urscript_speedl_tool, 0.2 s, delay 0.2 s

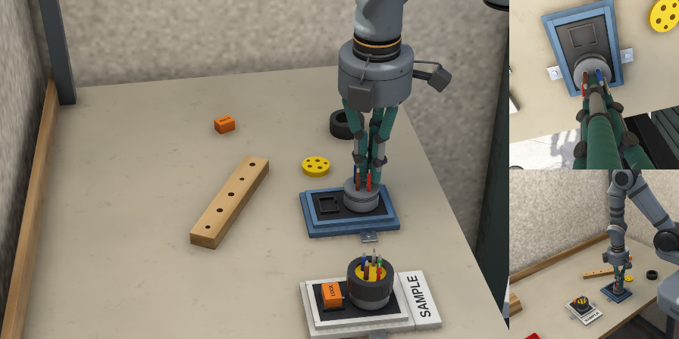R 142 739 1011, 0 100 0, -59 0 81, 8. Camera 1677, -2 59 81, 100 4 0

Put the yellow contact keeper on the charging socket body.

speedl(in_tool([0.000, -0.001, -0.018, 0.00, 0.00, 0.00]), a=5)
rq_move(216)
